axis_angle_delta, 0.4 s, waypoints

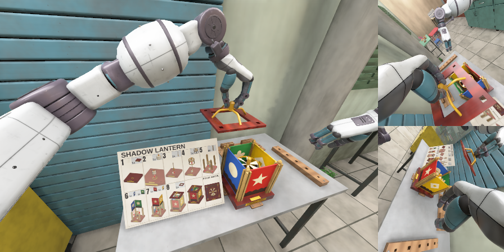R 669 -571 269, 40 -6 -91, 12 99 -1, 34, tips 21 31 153, 34 85 154, 9 85 154. L 709 -165 436, 13 2 -99, -14 99 0, 11, tips 22 -40 153, 34 -72 155, 9 -71 154. Base. Head 0 29. Camera 241 0 590, 88 0 -48, 0 -100 0

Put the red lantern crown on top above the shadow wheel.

right position: 0.0 0.0 0.0; rotation: 0.74 -0.57 0.35 0.1; gripper: 3.5; thumb: 0.0 0.0 0.0; index: 0.0 0.0 0.0; middle: 0.0 0.0 0.0
left position: -2.9 -9.8 -5.6; rotation: -0.74 -0.67 -0.03 0.4; gripper: 0.0; thumb: 0.0 -1.7 -0.5; index: -0.2 0.8 -0.3; middle: -0.1 0.9 -0.4
base: 0.0 0.0 0.0
